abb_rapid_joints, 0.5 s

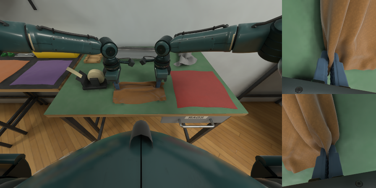R joints 103 22 -115 87 104 -72 -30, 498 -91 839, -1 0 -100, 100 0 -1, 3. L joints 106 28 -118 94 103 -69 -31, 486 125 840, 1 0 -100, -100 1 -1, 7. Torso joints 304. Base. Head 0 50. Camera 106 0 1227, 64 0 -77, 0 -100 0
T_ROB_R: MoveAbsJ [103.3,21.9,-114.9,86.6,104.4,-71.8,-30.4], vmax, fine, tool0;
T_ROB_R: g_MoveTo 2.6;
T_ROB_L: MoveAbsJ [106.2,28.1,-118.0,93.7,103.3,-69.1,-30.8], vmax, fine, tool0;
T_ROB_L: g_MoveTo 6.6;
Set_torso [303.8];
Set_base [0.0,0.0,0.0];
Set_head [0.1,50.0];

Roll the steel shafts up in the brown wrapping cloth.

T_ROB_R: MoveAbsJ [103.3,22.0,-115.0,87.3,104.2,-71.6,-29.9], vmax, fine, tool0;
T_ROB_R: g_MoveTo 17.6;
T_ROB_L: MoveAbsJ [106.2,28.2,-118.0,93.7,103.3,-69.1,-30.8], vmax, fine, tool0;
T_ROB_L: g_MoveTo 10.5;
Set_head [0.2,49.9];
